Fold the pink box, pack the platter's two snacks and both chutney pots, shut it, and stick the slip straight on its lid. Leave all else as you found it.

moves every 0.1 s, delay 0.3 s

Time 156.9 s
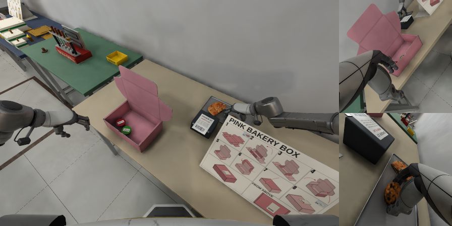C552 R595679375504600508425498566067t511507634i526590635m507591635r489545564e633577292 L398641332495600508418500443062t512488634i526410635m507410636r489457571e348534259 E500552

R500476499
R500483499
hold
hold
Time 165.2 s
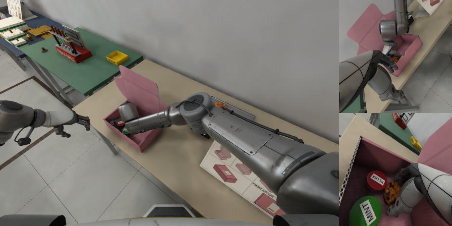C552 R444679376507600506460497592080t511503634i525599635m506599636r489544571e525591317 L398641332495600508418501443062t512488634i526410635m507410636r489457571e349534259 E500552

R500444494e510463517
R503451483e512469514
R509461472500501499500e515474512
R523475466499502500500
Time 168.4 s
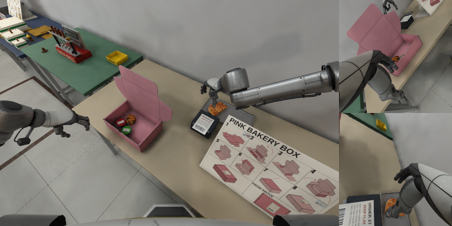C552 R552638381505600504467498594086t510500634i525602635m507602636r489544571e622545310 L398641332495600508418500443062t512488634i526410635m507410636r489457571e348534259 E500552

R542527521499486502500
R532536515500489502500
R518540509500494501500
R508529502500497501500
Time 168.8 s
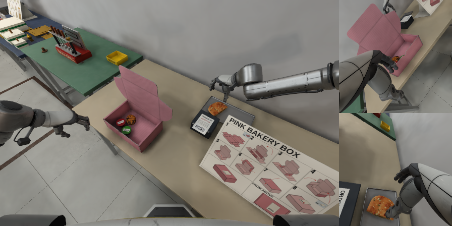C552 R570646394502600503451498587088t510499634i525602636m507603636r489544571e622545310 L398641332495600508418500443062t512488634i526410635m507410636r489457571e348534259 E500552

hold
hold
hold
hold
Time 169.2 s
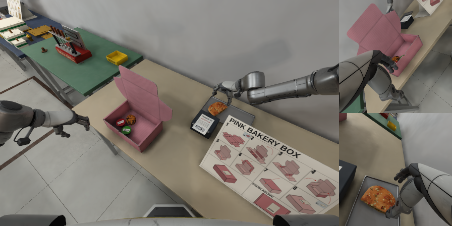C552 R577659398500600502444498583088t510499634i525603636m507603636r489544571e617553313 L398641332495600508418500443062t512488634i526410635m507410636r489457571e348534258 E500552

hold
R500500499
R500500499
R500500499
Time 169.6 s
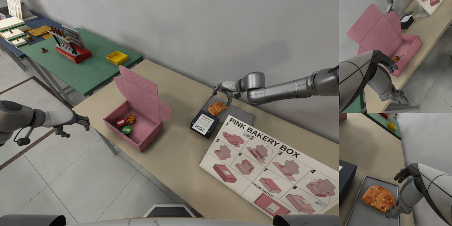C552 R577659398500600503444497583088t510499634i525603636m507603636r489544571e618554313 L398641332495600508418500443062t512488634i526410635m507410636r489457571e348534259 E500552

hold
hold
R499514498500501500500
R498528498
R498532498
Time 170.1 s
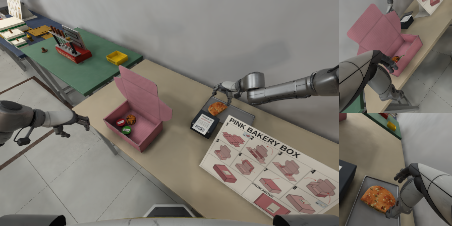C552 R577659398500600503444497583088t510499634i525603636m507603636r489544571e618554313 L398641332495600508418500443062t512488634i526410635m507410636r489457571e348534259 E500552

R499527499501501500500
R500521498
R501516498
R500515499
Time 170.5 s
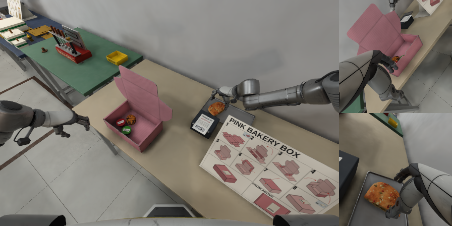C552 R576670398500600503444498583088t510499634i525603636m507603636r489544571e616563313 L398641332495600508418500443062t512488634i526410635m507410636r489457571e348534258 E500552

R500514498
R500508499
R501502499
Rt501503500i500497500m500497500
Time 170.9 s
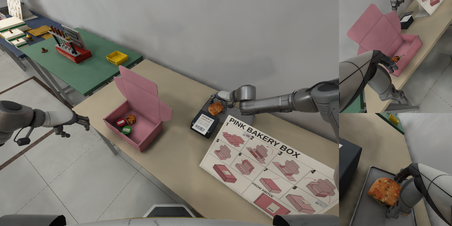C552 R576677398500600503445497583088t510499634i525603636m507603636r489544571e614571313 L398641332495600508418500443062t512488634i526410635m507410636r489457571e348534259 E500552

Rt501507500i500493500m500493500
Rt502510500i500490500m500490500
Rt502513501i500490500m500489500
Rt502514501i500490500m500489500
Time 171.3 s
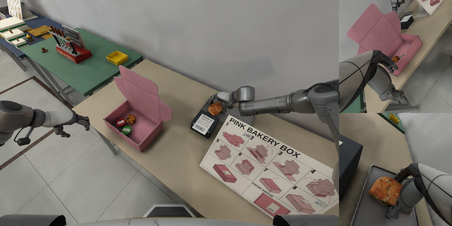C552 R576679398500600503445498584087t510498634i525601636m507602636r489544571e614573313 L398641332495600508418501443062t512488634i526410635m507410636r489457571e348534259 E500552

Rt500502501i500499500m500500499
Rt500507501m500500499r500500499
Rt501511500i500499500m500498499r500500497
Rt501512500
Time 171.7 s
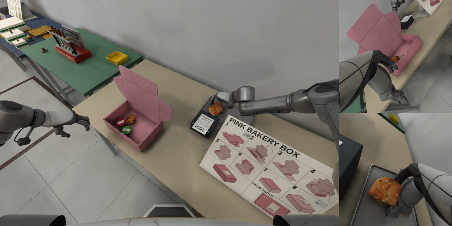C552 R576679398500600503445498584073t511502634i526591636m507592636r489544571e613573313 L398641332495600508418500443062t512488634i526410635m507410636r489457571e348534259 E500552

Rt501511500i500497500r500500497
Rt500511500i500495500m500496500r500500497
Rt500511500r500500497
Rt500511500m500496500r500501497
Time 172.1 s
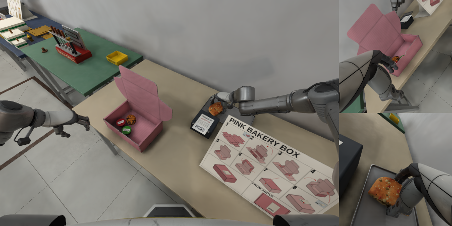C552 R576679398501600503445498584073t511503634i526592636m507593635r489544568e613573313 L398641332495600508418500443062t512488634i526410635m507410636r489457571e348534259 E500552

Rt501512501m500496500r500501497
Rt500512501r500501497
R501499499t500512501r500501497
R501493499t500512500r500501497
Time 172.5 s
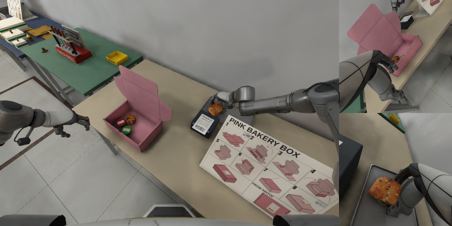C552 R576679398501600503445498584071t511504633i526590636m507591635r489544565e613573313 L398641332495600508418500443062t512488634i526410635m507410636r489457571e348534259 E500552

R501485499t500511500i499496500m500496500r500501498
R501477499t500509500r500501499
R500479498t500509500
R500488498t500508499m500495499
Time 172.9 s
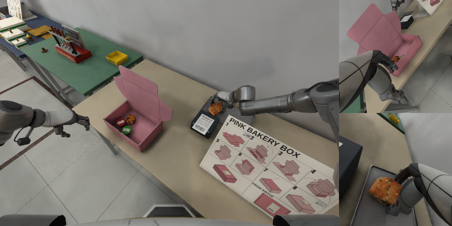C552 R576677398500600503445498584068t511506634i526590636m507591635r489546561e614572313 L398641332495600507418500443062t512488634i526410635m507410636r489457571e348534258 E500552

Rt499508499
Rt499508500
Rt499508500
R500486499t499508501m500497500
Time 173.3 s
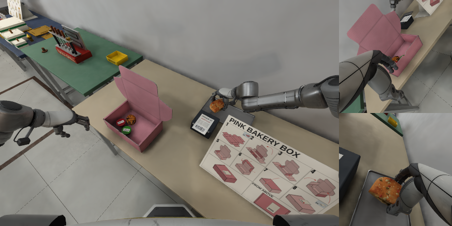C552 R576671398500600503445497584067t511507634i525589636m507590635r489547560e617566312 L398641332495600508418500443062t512488634i526410635m507410636r489457571e348534259 E500552

R499464498t499510500i500495500m500495500
R493450495500503499500t499510500
R483449489500506499500t499510499e509464497
R473456483500509499500t499510499e508474496
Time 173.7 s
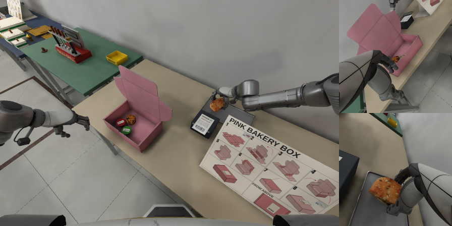C552 R576667398500600504445497584066t511507634i525589636m507590635r489547560e617564312 L398641332495600507418500443062t512488634i526410635m507410636r489457571e348534258 E500552

R465463479501512498500t499509499e505483498
R461470474501512498500t498509500e502491499
R461475469500510498500t498509500e498495501
R463482463500508499500t498509500e497497503
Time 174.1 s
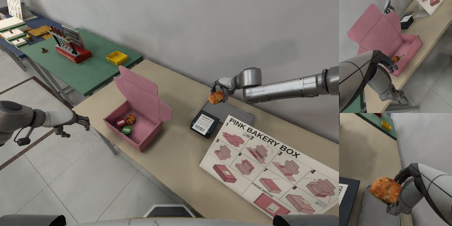C552 R567647393502600504455497589065t512508634i525588636m507589636r489547560e622550310 L398641332495600508418500443062t512488634i526410635m507410636r489457571e348534259 E500552

R464489459500506499500t498509499i500496499
R466494457500504500500t498509499
R468498455499502500500t498509499
R469499454499501500500t498509500e489509509
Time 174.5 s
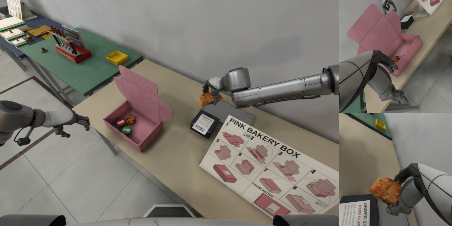C552 R551638379506600505468497595065t512508634i525588636m507589636r489547560e623547309 L398641332495600508418500443062t512488634i526410635m507410636r489457571e348534259 E500552

R470500453499501500500t498509500e486510511
R469500453500501500500t498509500e483512513
R469500454500501500500t497509500
R470500454499501500500t497509500
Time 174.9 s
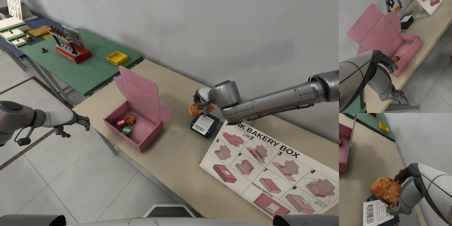C552 R537637360506600505472497596064t512508634i526588635m507589636r489547560e621551311 L398641332495600508418500443062t512488634i526410635m507410636r489457571e348534259 E500552

R470500454499502500500t497509500
R468500455t497509499e462521519
R464501459t497509499e455521520
R458503470t497509499e450520520
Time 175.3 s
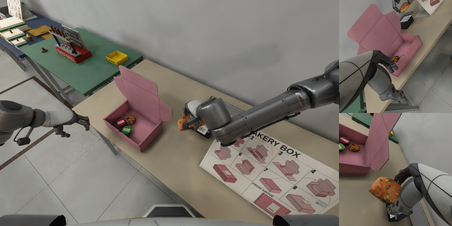C552 R523637341506600505474497596064t512508634i526588635m507589636r489547560e613558317 L398641332495600508418500443062t512488634i526410635m507410636r489457571e348534259 E500552

R452504485499498500500t497509500e448518517
R450505502499497501500t497509500e453512513
R452507516499496502500t497509500e460504510
R456507526499495502500t497509499e467498508
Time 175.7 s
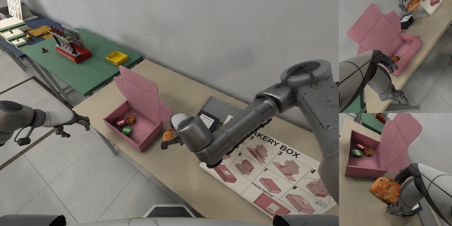C552 R506638326506600505475497597064t512508634i526588635m507589636r489547560e595568325 L398641332495600508418500443062t512488634i526410635m507410636r489457571e348534259 E500552

R458506531500495502500t497509499e470498506
R459506533500495502500t496509499e471501504
R458506534500495503500t496509500e470501503
R458506534500495503500t496509500e469501502
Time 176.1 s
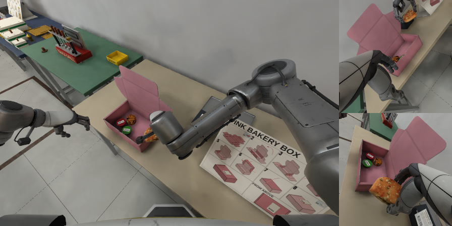C552 R485641334505600503469498595064t512508634i526588635m507589636r489547560e577570330 L398641332495600508418500443062t512488634i526410635m507410636r489457571e349534259 E500552

R458506534500495502500t496509500e467501501
R468504526501496502500t496509499e474501500
R486501513t496509499e488503499
Rt496509499e499503499
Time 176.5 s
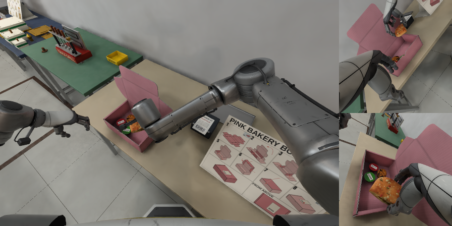C552 R466645348503600502462499593064t512508634i526588635m507589636r489547560e563570331 L398641332495600508418500443062t512488634i526410635m507410636r489457571e349534259 E500552

R503498500t496509499
Rt496509500
Rt496509500
R502502501t496509500
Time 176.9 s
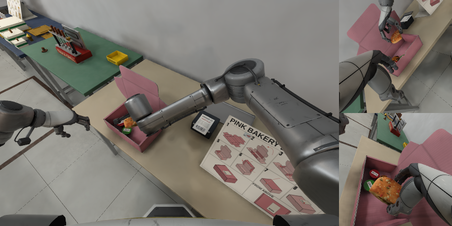C552 R460646353501600503460498592064t512508634i526588635m507589636r489547560e556571331 L398641332495600508418500443062t512488634i526410635m507410636r489457571e349534259 E500552

R508517507t496509499i500497500
R513533513t496509499e505519495
R511543511t496509499e501526492
R506545505t496509500i500496500e496530490
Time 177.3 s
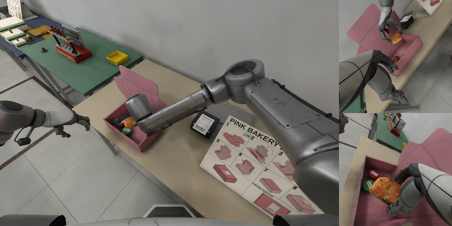C552 R460647354501600503460497592064t512508634i526588635m507589636r489547560e557571331 L398641332495600508418501443062t512488634i526410635m507410636r489457571e349534259 E500552

R502542501t496509500e493529489
R501536499t496509500e493525489
R501526498t496509499e494519491
R502517499t496509499e496513494
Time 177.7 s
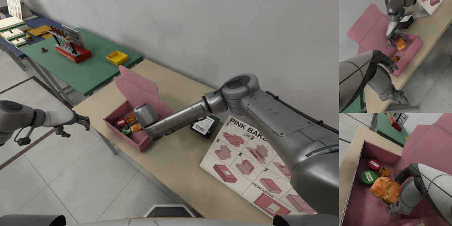C552 R464666358501600503460498592064t512508634i526588635m507589636r489547560e557581328 L398641332495600508418500443062t512488634i526410635m507410636r489457571e348533259 E500552

R501513499t496509499e496510495
R501511499t497507500i500497500m500497500
R501506499t499502500i500499500m500499500
R501501499t500499500i500501500m500501500
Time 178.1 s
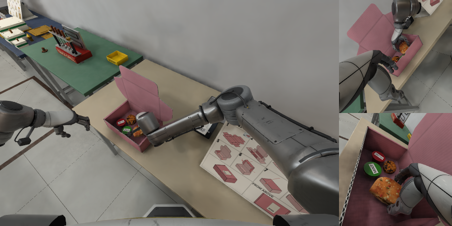C552 R464677358501600503460498592064t512508634i526588635m507589636r489547560e555590325 L398641332495600508418501443062t512488634i526410635m507410636r489457571e349534259 E500552

hold
Rt500499500i500501500m500501500
Rt500499500i500501500m500501500
Rt499497500i500503500m500503500
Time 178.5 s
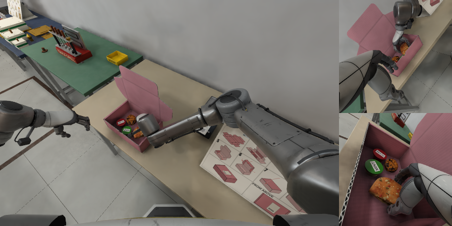C552 R464679358501600503460498592066t512507634i526588635m507589636r489547560e555592324 L398641332495600508418501443062t512488634i526410635m507410636r489457571e349534259 E500552

Rt499493500i500509500m500509500r500499503
Rt498491500i499512500m500510500r500499506
Rt499491500i499508500m500507500
Rt499497500r500499506
Rt500502500i500499500r500499505
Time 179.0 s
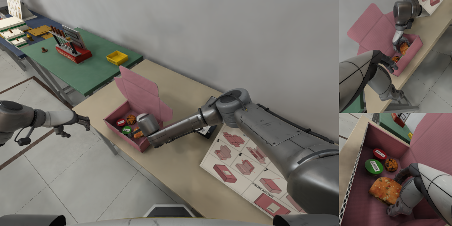C552 R464679358501600503460498592071t511505634i526591635m507593636r489547560e555592323 L398641332495600508418500443062t512488634i526410635m507410636r489457571e349534259 E500552

Rt501505500r500498504
hold
Rt500503500r500499501
Rt500502500
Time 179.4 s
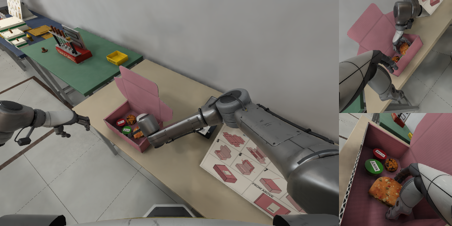C552 R464680358501600503460498592088t510497634i525601636m507601636r489545569e555592323 L398641332495600508418501443062t512488634i526410635m507410636r489457571e349534259 E500552

Rt500502500
hold
hold
hold
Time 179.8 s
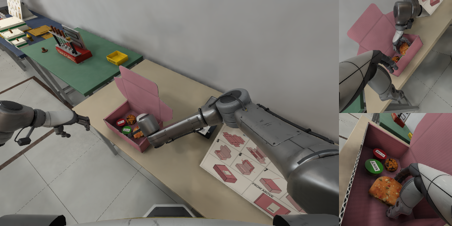C552 R464680358501600503460498592084t510501634i526600636m507601636r489543571e555592323 L398641332495600508418501443062t512488634i526410635m507410636r489457571e349534259 E500552

R500500500t500499501i500502500m500501500
R500499501t499496500i500504500m500504499
R501498500t499496500
R501496500
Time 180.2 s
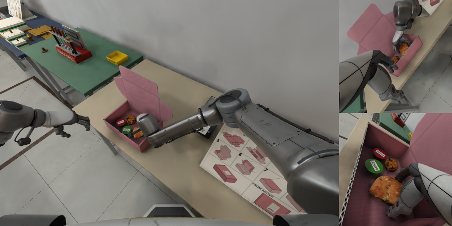C552 R464680358501600503460498592083t511502634i526600636m507601636r489543571e555592323 L398641332495600508418501443062t512488634i526410635m507410636r489457571e349534259 E500552

R501490499
R501481499
R501466499e505479510
R500452498e505468514
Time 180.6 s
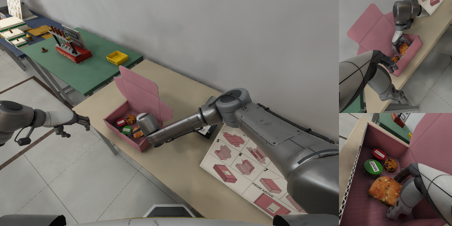C552 R464678359501600503460498592091t510498634i526604636m507605635r489543571e555592324 L398641332495600508418500443062t512488634i526410635m507410636r489457571e349534259 E500552

R497446494e502464514
R494448491t500501500i500499500m500498501e499467511
R493460487500498499500t500502500e496474508
R492472484500496499500t500507501i500497501m499496501r500500498
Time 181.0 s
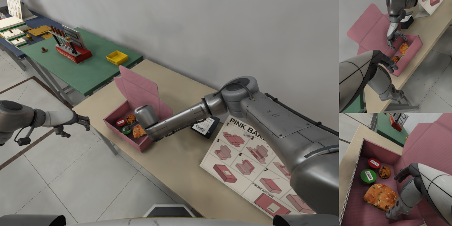C552 R463662358501600504460497592091t510497634i526604636m507605635r489543571e557583327 L398641332495600508418500443062t512488634i526410635m507410636r489457571e349534259 E500552

R492482486500495499500t500502500i500498500m500497500r500500501
R493487489500495499500t501504500i500496500m500496500r500500501
R495491489500495499500i500498499m500496499
R496491489500495499500t501503500i500497500m500496500
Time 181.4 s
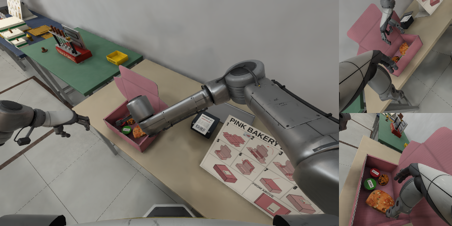C552 R460647353501600504457497590085t510501634i526602636m507602636r489543570e557572331 L398641332495600508418501443062t512488634i526410635m507410636r489457571e349534259 E500552

R496491490500495499500t501504500i500496500m500495500
R496491490500495499500i500495500m500495500
R496492490500495499500t501504500m500495500
R496492490500494499500t501504500i500496500m500495500
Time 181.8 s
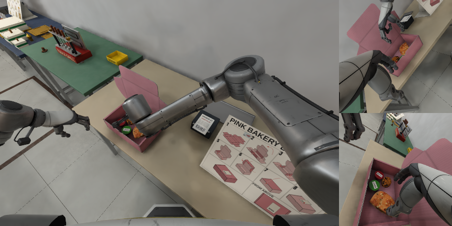C552 R458644349502600504451498587078t511504634i525599635m507598635r489543571e555569332 L398641332495600508418501443062t512488634i526410635m507410636r489457571e349533259 E500552

R496491490500494499500t501504500i500495500m500495500e494488502
R496491490500495499500t501505500i500495500m500495500e492490501
R495491490500495499500i500495500m500495500e494491501
R496492490500495499500t501504500i500495500m500495500
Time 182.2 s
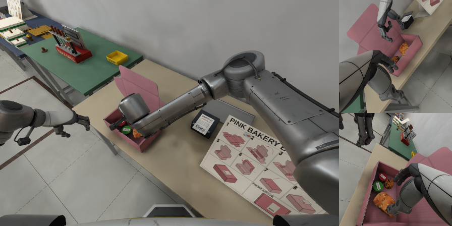C552 R455640345504600505443498582067t512509634i525593636m507591635r489543571e554566332 L398641332495600508418500443062t512488634i526410635m507410636r489457571e349533259 E500552

R496492490500495499500t501504500i500495500m500495500
R496491491501495499500t501505500i500495500m500495500
R496491490501495499500i500495500m500495500
R496492490500495499500t501504500i500495500
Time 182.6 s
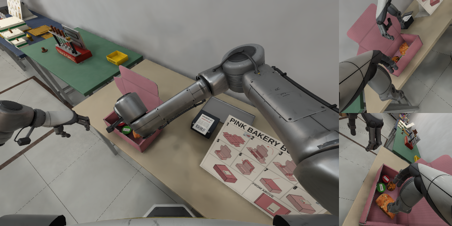C552 R453637341505600505437499577056t513514634i525587636m507585635r489543571e552561333 L398641332495600508418501443062t512488634i526410635m507410636r489457571e349534259 E500552

R498495494t501504500i500496500
Rt501504500
R501499499t500501500m500499500
Rt500505499i500496499m500497499r500500498
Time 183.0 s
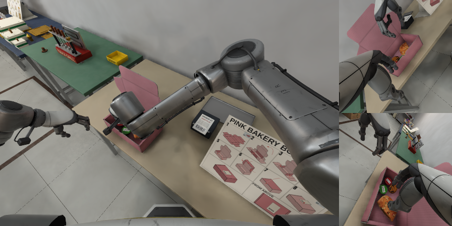C552 R451633338506600506431500573045t513519634i525580636m507579635r489543571e550559333 L398641332495600508418501443062t512488634i526410635m507410636r489457571e349534259 E500552

Rt500501500i501500500m500500499r501500500
Rt500501500i500501500m500501500
Rr500500501
R501498498
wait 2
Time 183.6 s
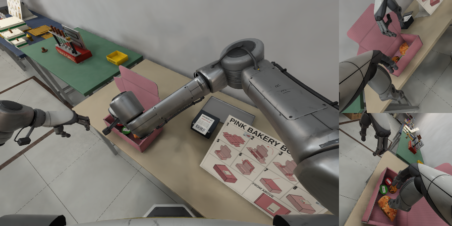C552 R451633338506600506431500573040t514523634i526579635m507578635r490543571e550558333 L398641332495600508418501443062t512488634i526410635m507410636r489457571e349534259 E500552

hold
B500501499
B499505497
B498511493
R500499499 B497517489
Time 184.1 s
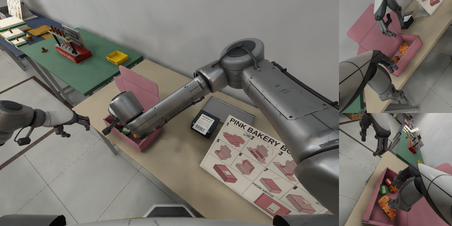C552 R451633337506600506431500573040t514522634i525579635m507579635r489543571e550558333 L398641332495600508418500443062t512488634i526410635m507410636r489457571e349534259 E500552

B496523486
B494529483
B494534480
B493538476
